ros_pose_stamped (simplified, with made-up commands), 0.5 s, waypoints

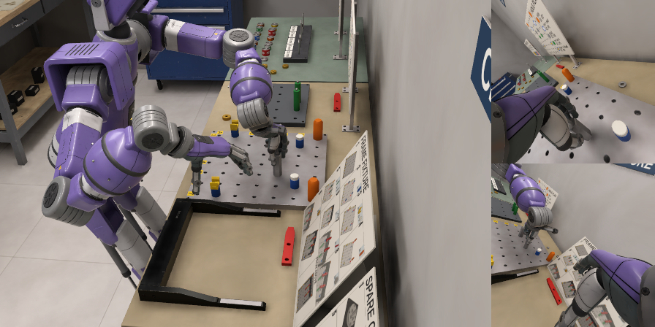R 388 -383 243, 14 10 -98, 81 56 17, 96, tips 15 -12 123, 21 106 124, 4 106 125, -13 107 122. L 473 -19 64, 0 0 -100, -32 -95 0, 30, tips 15 -24 124, 24 -70 125, 6 -69 125, -10 -40 66. Base. Camera 626 -1335 924, -15 82 -55, 99 15 -6
right_pose: {position: {x: 0.3878, y: -0.3832, z: 0.2433}, orientation: {x: 0.462, y: 0.883, z: 0.077, w: 0.040}}
right_gripper: {position: 0.0960}
right_thumb: {thumb_x: 0.0150, thumb_y: -0.0121, thumb_z: 0.1230}
right_index: {index_x: 0.0211, index_y: 0.1058, index_z: 0.1242}
right_middle: {middle_x: 0.0040, middle_y: 0.1064, middle_z: 0.1253}
right_ring: {ring_x: -0.0125, ring_y: 0.1068, ring_z: 0.1216}
left_pose: {position: {x: 0.4728, y: -0.0188, z: 0.0636}, orientation: {x: -0.987, y: 0.164, z: -0.002, w: 0.001}}
left_gripper: {position: 0.0303}
left_thumb: {thumb_x: 0.0154, thumb_y: -0.0242, thumb_z: 0.1243}
left_index: {index_x: 0.0238, index_y: -0.0697, index_z: 0.1254}
left_middle: {middle_x: 0.0062, middle_y: -0.0694, middle_z: 0.1252}
left_ring: {ring_x: -0.0098, ring_y: -0.0403, ring_z: 0.0658}
base: {forward: 0.0000, left: 0.0000, turn_left: 0.000}

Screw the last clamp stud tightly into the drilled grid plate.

right_thumb: {thumb_x: 0.0149, thumb_y: -0.0120, thumb_z: 0.1231}
right_index: {index_x: 0.0211, index_y: 0.1056, index_z: 0.1243}
right_middle: {middle_x: 0.0039, middle_y: 0.1063, middle_z: 0.1253}
right_ring: {ring_x: -0.0126, ring_y: 0.1067, ring_z: 0.1216}
left_pose: {position: {x: 0.4728, y: -0.0189, z: 0.0636}, orientation: {x: -0.982, y: 0.191, z: -0.002, w: 0.001}}
left_gripper: {position: 0.0175}
left_thumb: {thumb_x: 0.0146, thumb_y: -0.0270, thumb_z: 0.1244}
left_index: {index_x: 0.0238, index_y: -0.0595, index_z: 0.1255}
left_middle: {middle_x: 0.0062, middle_y: -0.0593, middle_z: 0.1253}
left_ring: {ring_x: -0.0098, ring_y: -0.0406, ring_z: 0.0658}
base: {forward: -0.0001, left: 0.0001, turn_left: 0.000}
